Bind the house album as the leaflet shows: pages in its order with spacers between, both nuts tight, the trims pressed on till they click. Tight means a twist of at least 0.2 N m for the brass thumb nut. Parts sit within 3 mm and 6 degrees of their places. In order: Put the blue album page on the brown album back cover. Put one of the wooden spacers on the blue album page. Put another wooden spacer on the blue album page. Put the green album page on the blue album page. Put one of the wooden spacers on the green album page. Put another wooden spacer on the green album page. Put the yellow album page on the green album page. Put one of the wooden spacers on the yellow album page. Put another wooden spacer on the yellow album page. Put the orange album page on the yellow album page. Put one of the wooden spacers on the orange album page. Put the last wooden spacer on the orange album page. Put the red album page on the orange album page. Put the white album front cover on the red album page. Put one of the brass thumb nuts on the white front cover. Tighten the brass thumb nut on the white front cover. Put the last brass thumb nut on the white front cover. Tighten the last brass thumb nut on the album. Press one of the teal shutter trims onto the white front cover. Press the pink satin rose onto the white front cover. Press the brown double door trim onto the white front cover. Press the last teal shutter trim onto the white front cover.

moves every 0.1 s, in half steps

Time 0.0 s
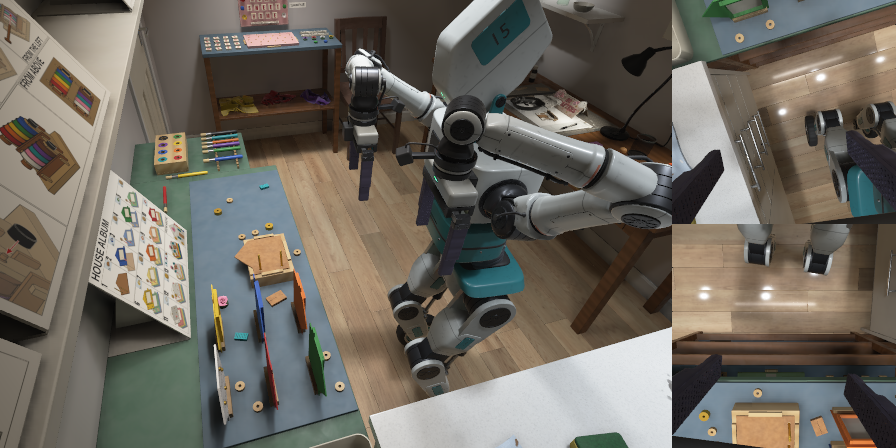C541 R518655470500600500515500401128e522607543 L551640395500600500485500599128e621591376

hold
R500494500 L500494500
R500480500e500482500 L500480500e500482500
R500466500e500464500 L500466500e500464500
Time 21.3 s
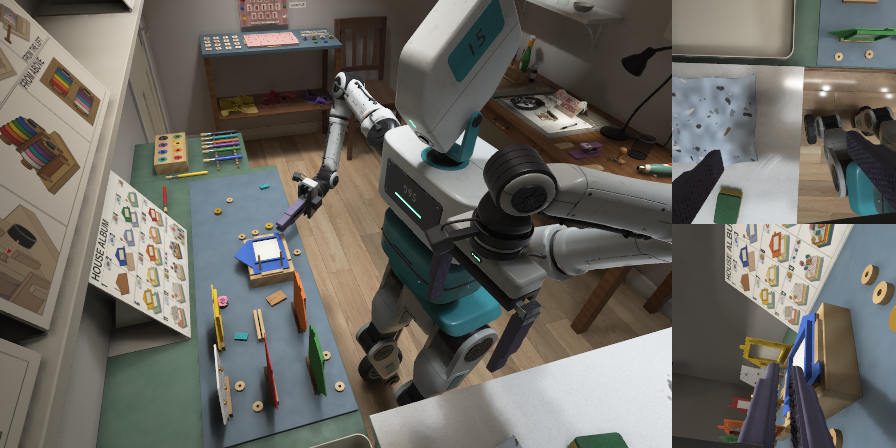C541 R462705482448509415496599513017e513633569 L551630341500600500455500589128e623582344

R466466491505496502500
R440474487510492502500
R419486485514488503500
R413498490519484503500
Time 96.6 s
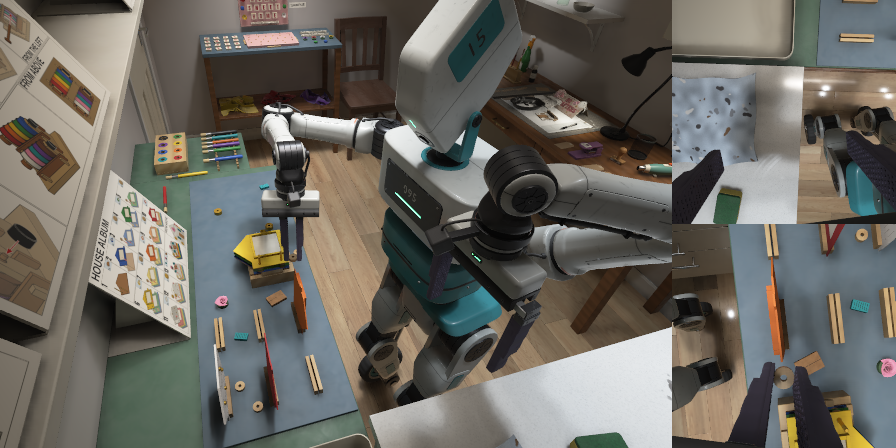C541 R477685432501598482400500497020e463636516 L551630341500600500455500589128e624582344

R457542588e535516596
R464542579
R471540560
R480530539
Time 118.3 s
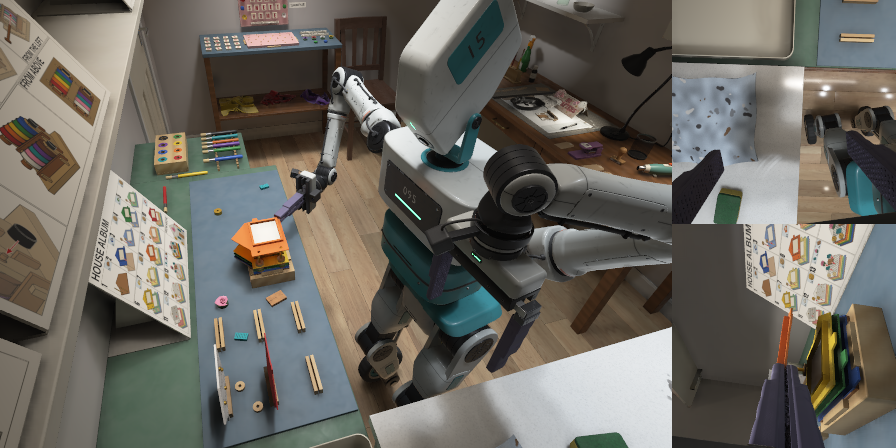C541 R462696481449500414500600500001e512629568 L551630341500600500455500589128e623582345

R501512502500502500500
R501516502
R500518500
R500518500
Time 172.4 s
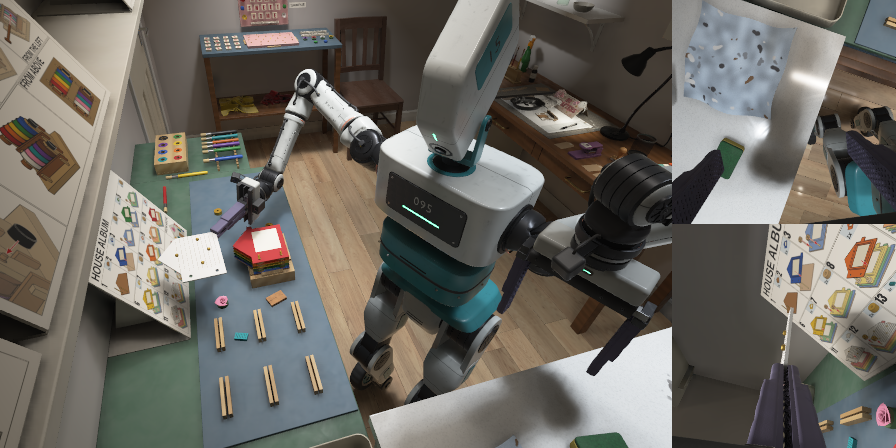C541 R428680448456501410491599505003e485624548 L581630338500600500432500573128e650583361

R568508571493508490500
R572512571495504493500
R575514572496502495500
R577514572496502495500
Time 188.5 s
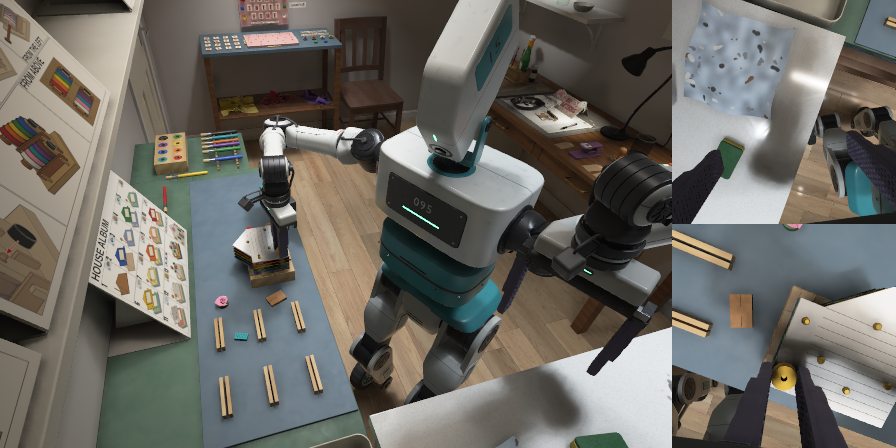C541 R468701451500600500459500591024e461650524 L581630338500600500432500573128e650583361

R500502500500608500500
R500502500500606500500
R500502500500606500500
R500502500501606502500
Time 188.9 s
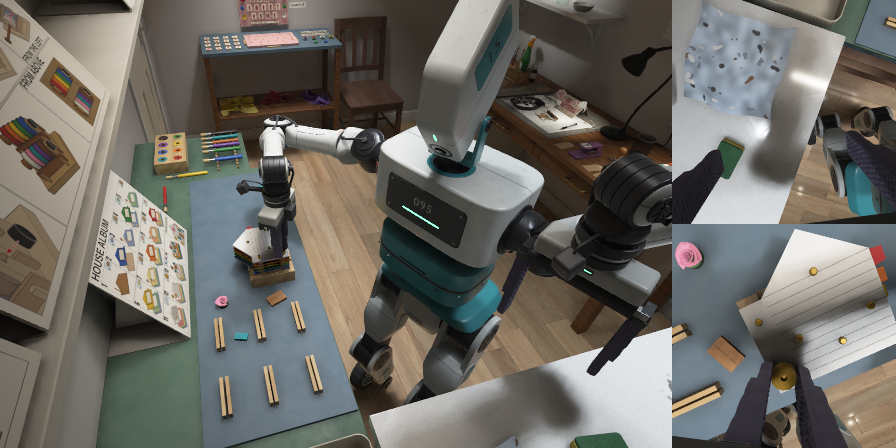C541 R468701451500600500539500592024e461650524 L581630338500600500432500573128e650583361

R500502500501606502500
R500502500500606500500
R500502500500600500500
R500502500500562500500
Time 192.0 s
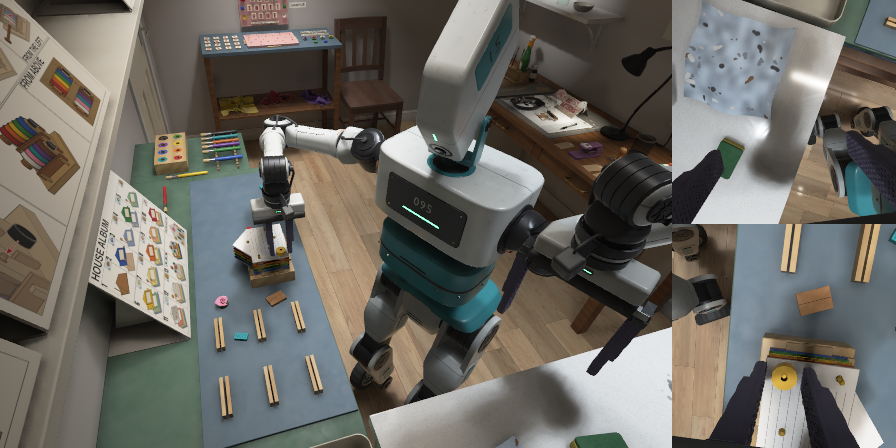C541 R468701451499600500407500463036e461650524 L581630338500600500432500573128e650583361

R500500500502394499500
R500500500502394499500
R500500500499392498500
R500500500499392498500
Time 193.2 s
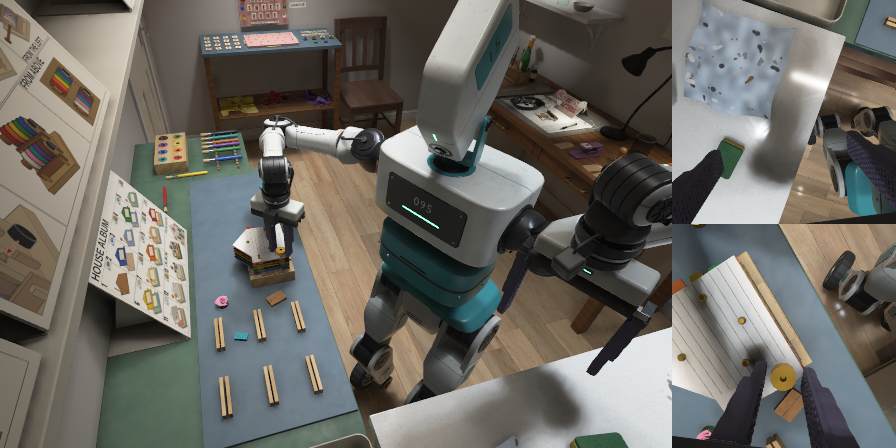C541 R468701451500600501596500471036e461650524 L581630338500600500432500573128e650583361

R500500500500438500500
hold
R500500500500498500500
hold
R500500500500500500464
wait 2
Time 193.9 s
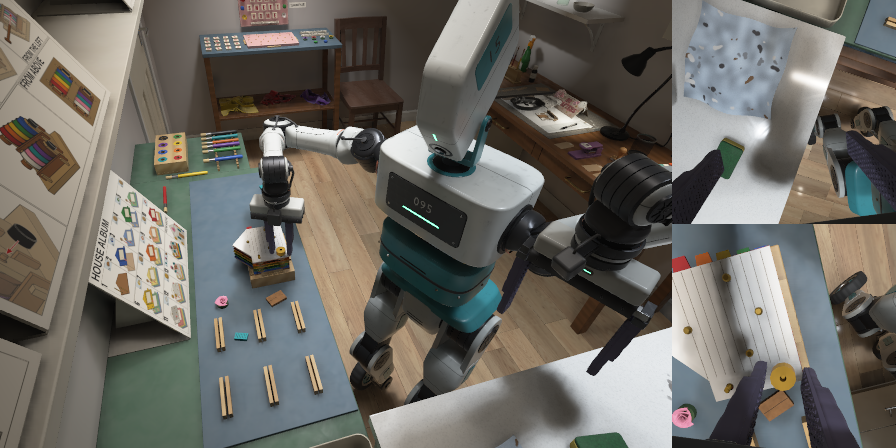C541 R468701451500600501599500488036e461650524 L581630338500600500432500573128e650583361

hold
hold
hold
R500500500500508500500
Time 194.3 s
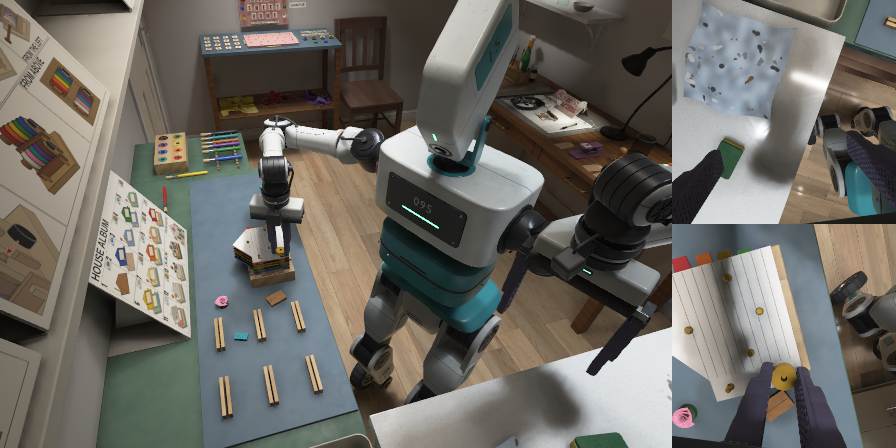C541 R468701451500600501599500488023e461650524 L581630338500600500432500573128e650583361

R500500500500546500500
R500500500500586500500
R500500500500604500500
R499500498500606500500
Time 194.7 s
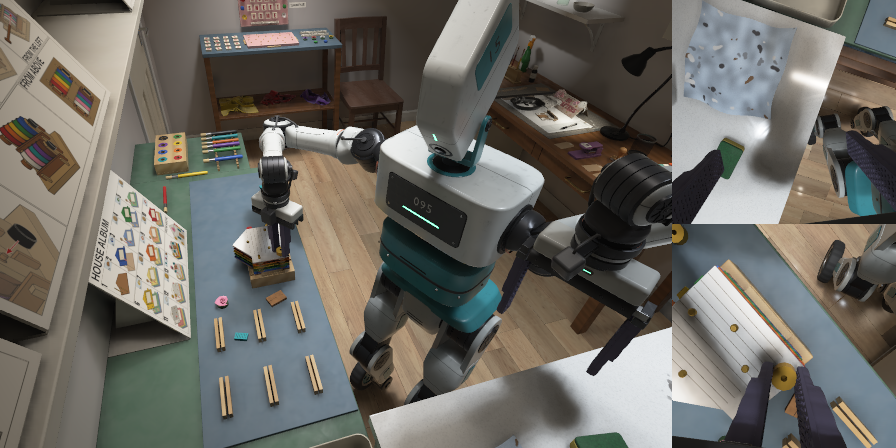C541 R468701451500600501579500438023e461650524 L581630338500600500432500573128e650583361

R499500498500606500500
R499500498501608502500
R497500499501608502500
R497500499498606501500
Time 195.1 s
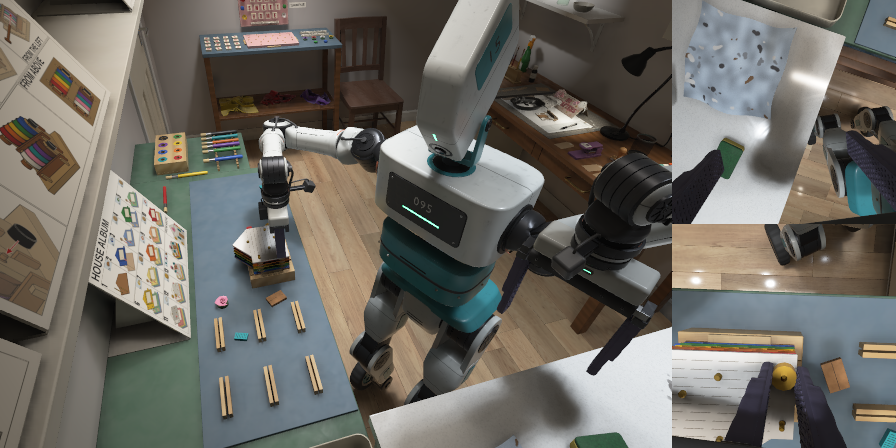C541 R468701451500600501508501400023e461651523 L581630338500600500432500573128e650583361

R497500499498608501500e502490506
R497500499500608500500
R498500501501608502500
R498500501501608502500
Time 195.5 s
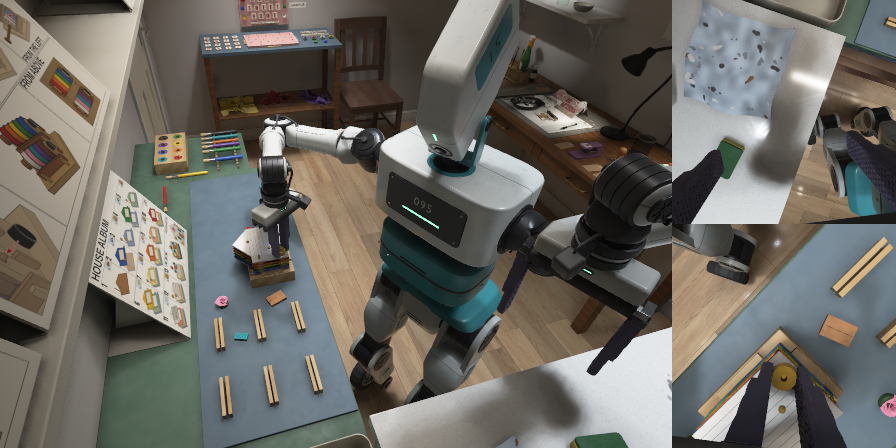C541 R467701451500600500432500426023e461650524 L581630338500600500432500573128e650583361

R498500501500606500500
R498500501500606500500
R499500503500608500500
R499500503500608500500
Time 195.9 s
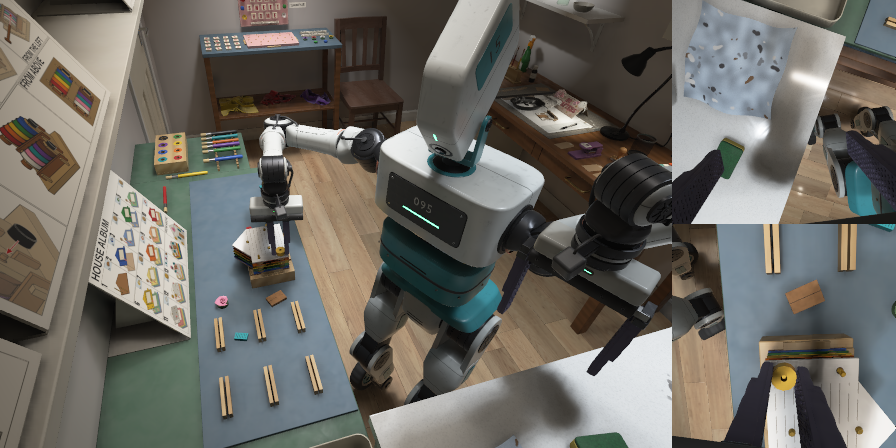C541 R467701451500600500400500500023e462650525 L581630338500600500432500573128e650583361

R499502503500606500500
R499502503500606500500
R499500503500608500500
R501500502500608500500
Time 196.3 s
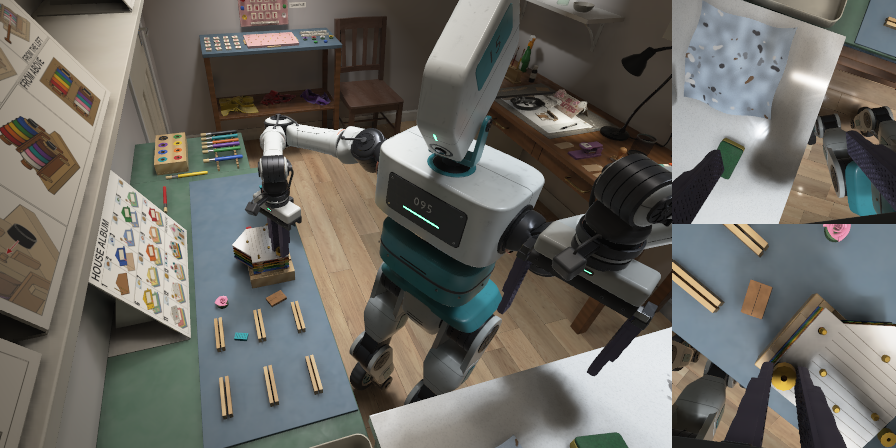C541 R467701451500600499432500573023e462650525 L581630338500600500432500573128e650583361

R501502502500608500500
R501502502500606500500
R501500502500606500500e499492498
R503500501500608500500
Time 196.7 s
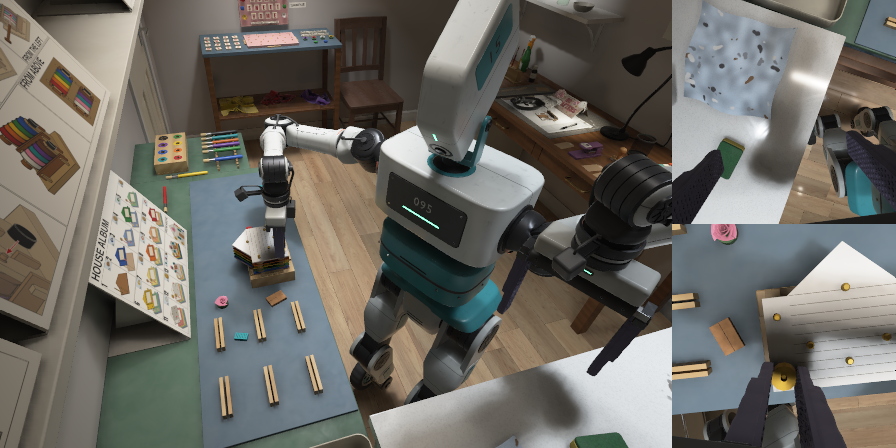C541 R467701451499600500507500600023e462649525 L581630338500600500432500573128e650583361

R503500501500608500500
R503500501500606500500
R500500500500606500500
R502500499500600500500
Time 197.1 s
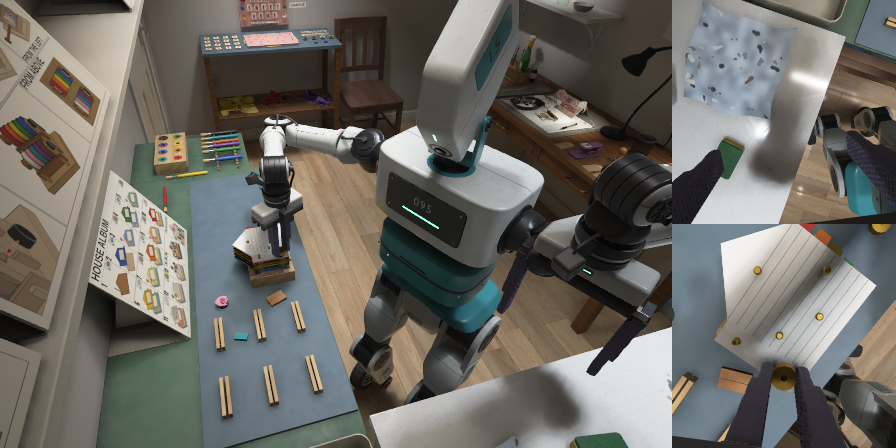C541 R468701451499600500578500563023e461649524 L581630338500600500432500573128e650583361

R502500499500562500500
R502500499500520500500
hold
hold
R502500499500500500513
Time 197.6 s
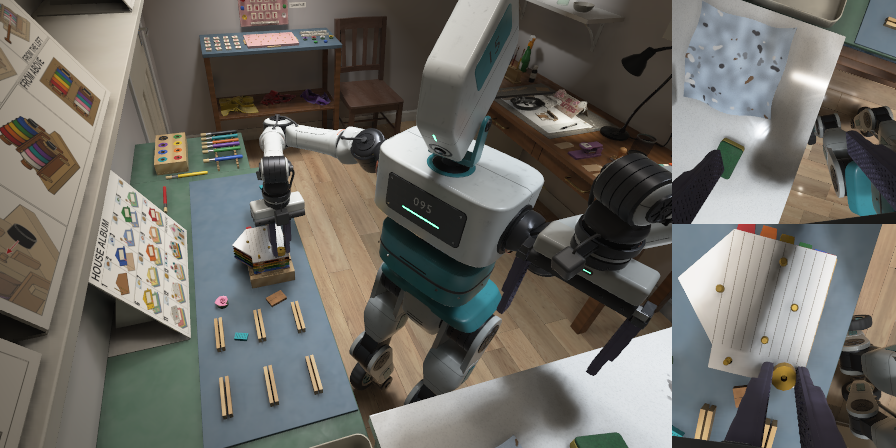C541 R468701451499600500592500539023e461650524 L581630338500600500432500573128e650583361

hold
hold
hold
R498500501500476500500
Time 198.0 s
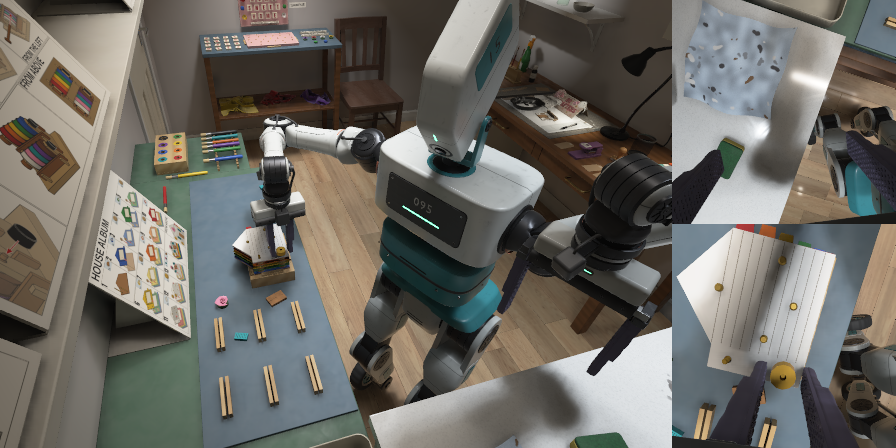C541 R468701451500600500592500539036e461650524 L581630338500600500432500573128e650583361

R498500501500432500500
R500500500500402500500
R499500498500394500500
R497500499500392500500
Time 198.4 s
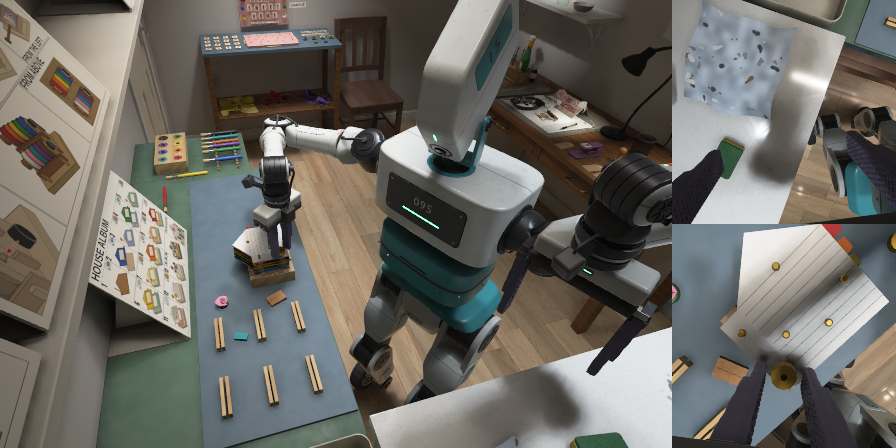C541 R468701451500600500550500587036e461650524 L581630338500600500432500573128e650583361

R498500501500392500500
R500500500500394500500
R500500500500394500500
R500500500500394500500
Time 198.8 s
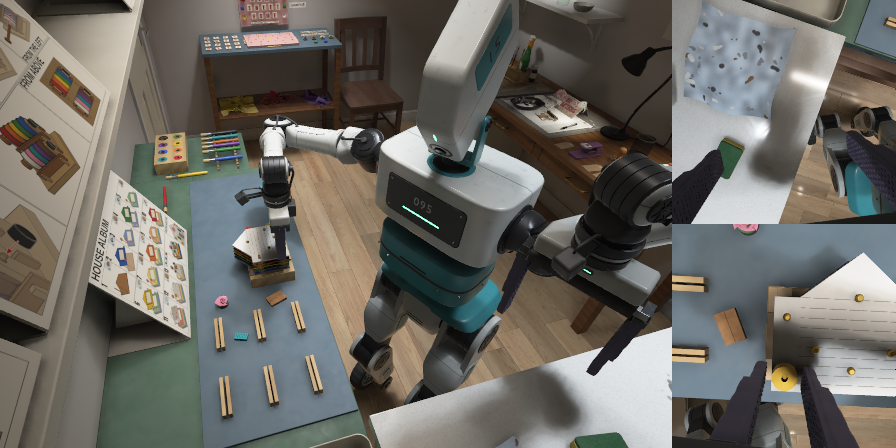C541 R467701451500600500470500595036e461650524 L581630338500600500432500573128e650583361

R500500500500394500500
R500500500500392500500
R500500500500392500500
R500500500502394499500e498496501
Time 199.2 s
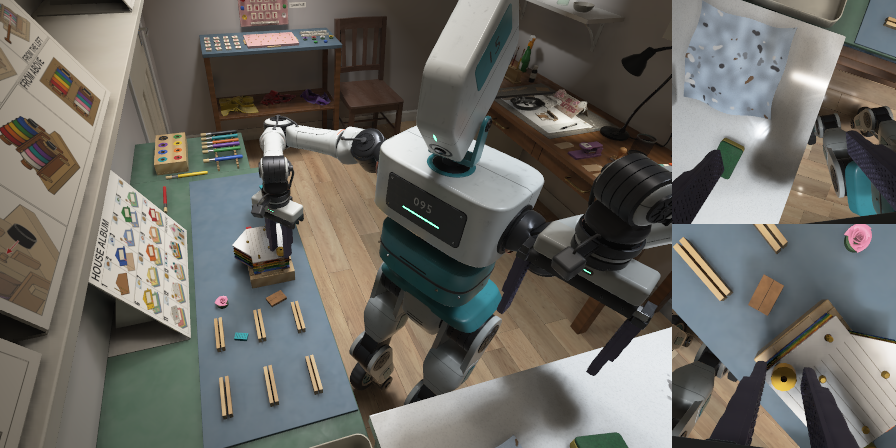C541 R467701451500600500410500543036e462650524 L581630338500600500432500573128e650583361

R500500500502394499500
R499500498500392500500
R500502500500392500500
R500500500500394500500
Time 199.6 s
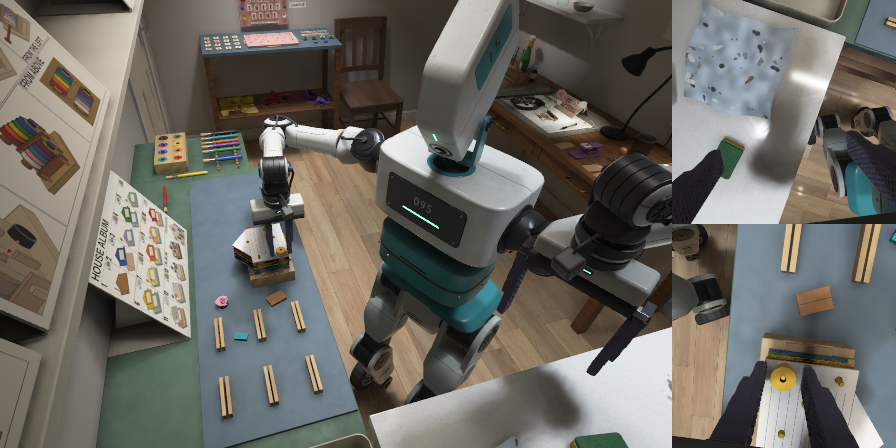C541 R467701451500600500407500463036e461650524 L581630338500600500432500573128e650583361

R500500500500394500500
R500500500500394500500
R498500501500392500500
R500500500502392499500
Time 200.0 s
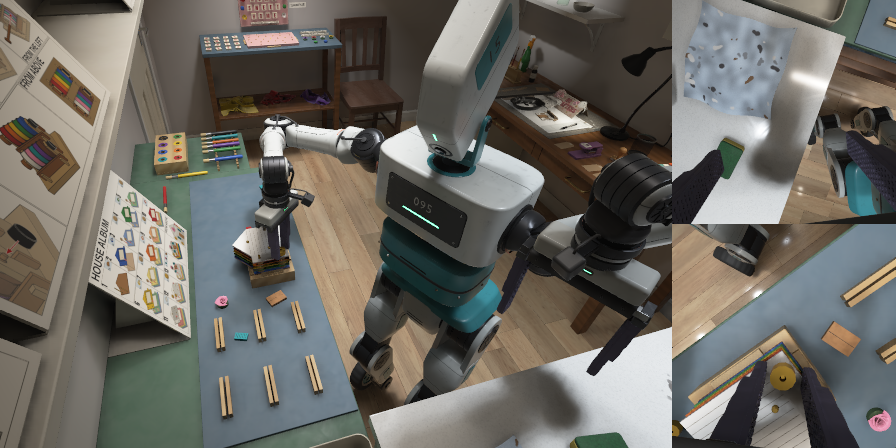C541 R467701451500600500464500407036e462650525 L581630338500600500432500573128e650583361

R500500500502394499500
R500500500500394500500
R500500500500394500500
R500500500500392500500
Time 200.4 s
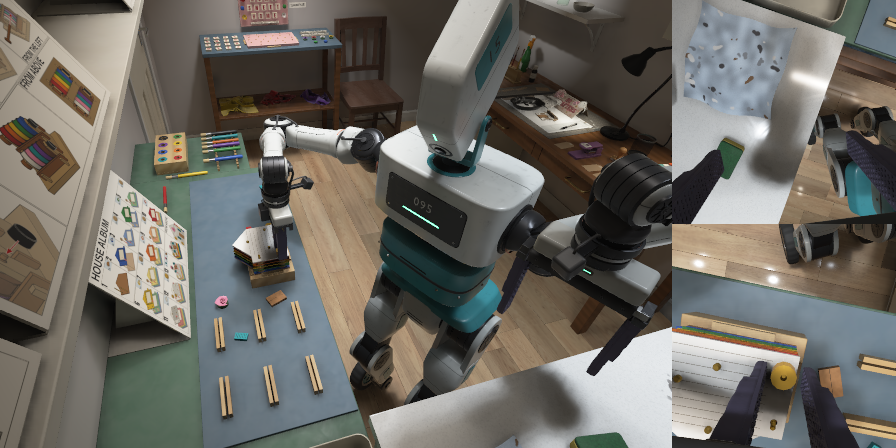C541 R467701451500600500544500410036e461650524 L581630338500600500432500573128e650583361

R500500500500392500500
R500500500500394500500
R500500500500394500500e500494500
R500500500500418500500
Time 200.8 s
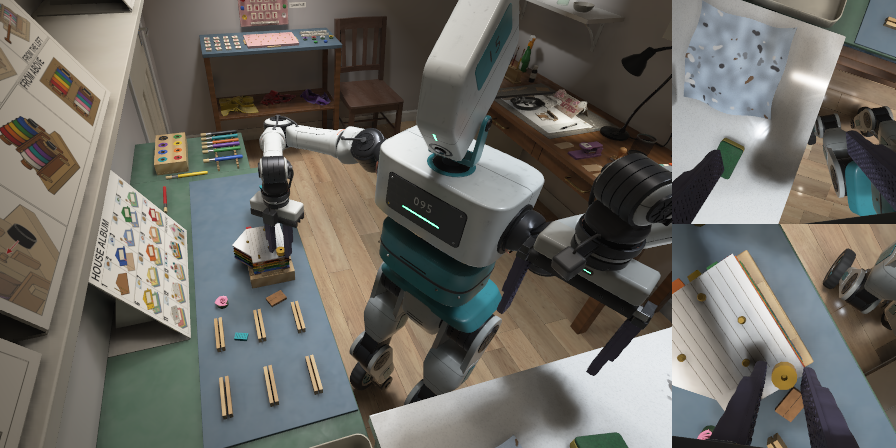C541 R467701451500600500596500471036e462650525 L581630338500600500432500573128e650583361

R500500500501462502500
R501500502501490502500
hold
hold
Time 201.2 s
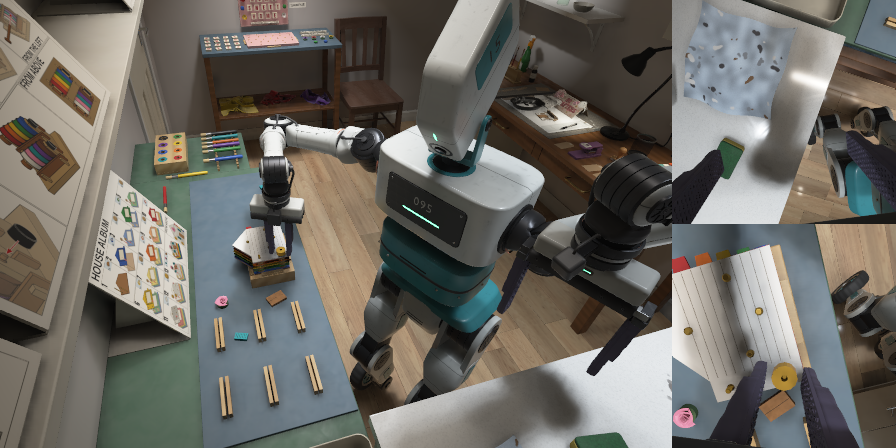C541 R467701451499600500599501488036e462649525 L581630338500600500432500573128e650583361

R500500500500502500464
hold
hold
hold
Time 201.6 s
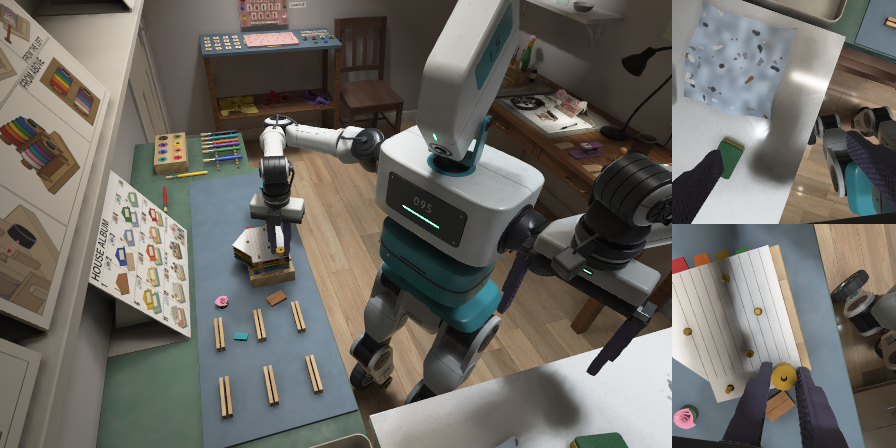C541 R467701451499600500599501488025e462649525 L581630338500600500432500573128e650583361

hold
hold
R500500500500524500500
R500500500500568500500
R500500500500598500500
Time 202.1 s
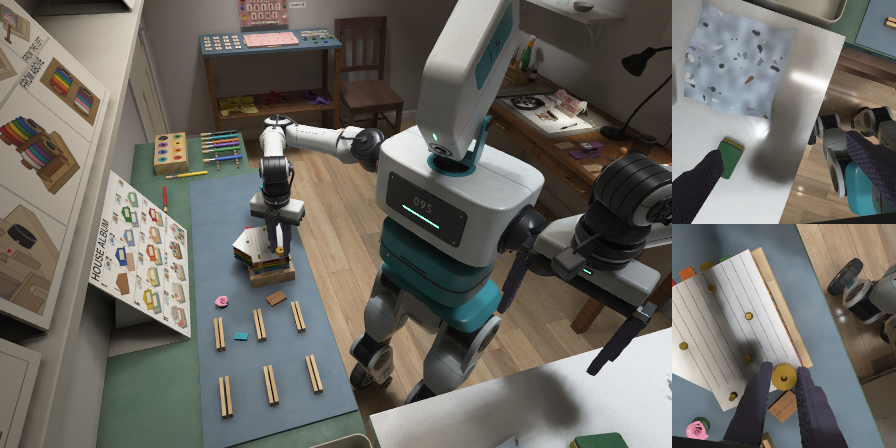C541 R467701451499600500593501464025e461650524 L581630338500600500432500573128e650583361

R500500500500606500500
R500500500500606500500
R500500500500606500500
R499500498502608499500
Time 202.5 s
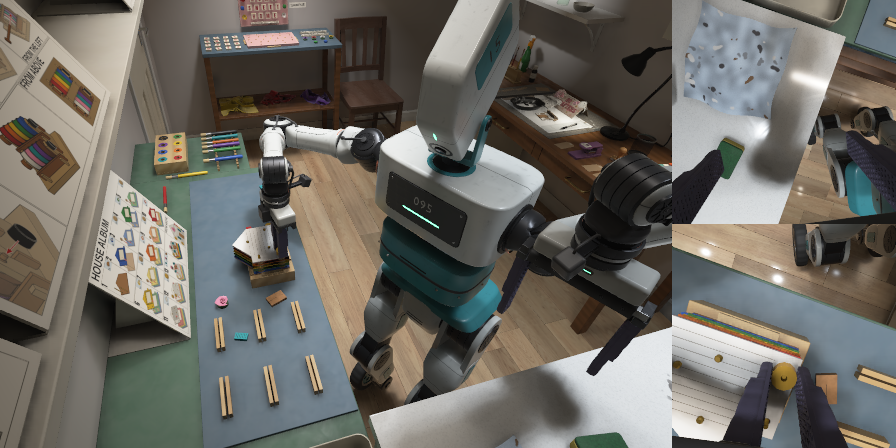C541 R467701451500600501538501407025e461650524 L581630338500600500432500573128e650583361

R499500498502608499500
R500500500500608500500
R500500500501608502500
R500500500503606501500
